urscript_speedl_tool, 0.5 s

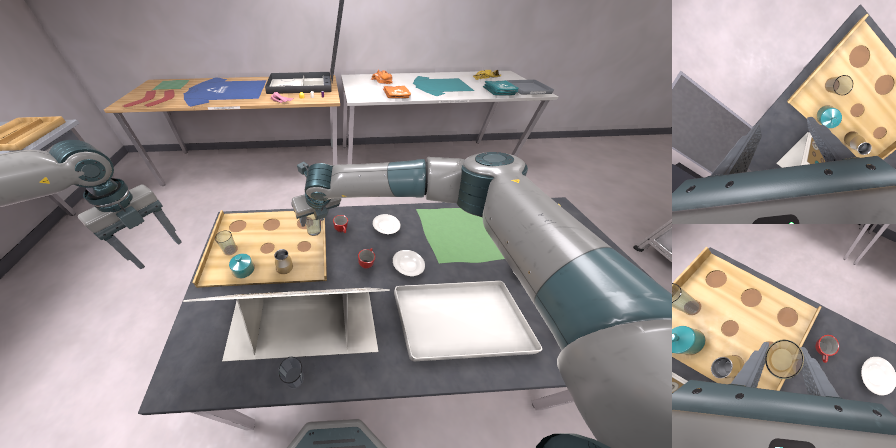R -83 578 576, -18 89 42, 91 0 41, 55. L -462 503 390, 0 100 0, 60 0 80, 86. Base. Camera 730, -1 72 69, 100 1 0

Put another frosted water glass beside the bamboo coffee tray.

speedl(in_tool([0.068, -0.199, 0.063, 0.03, -0.01, -0.08]), a=5) # right
rq_move(152) # right
speedl(in_tool([0.001, 0.000, 0.000, 0.00, 0.00, 0.00]), a=5) # left
rq_move(84) # left
set_base([0.000, 0.000, 0.000])
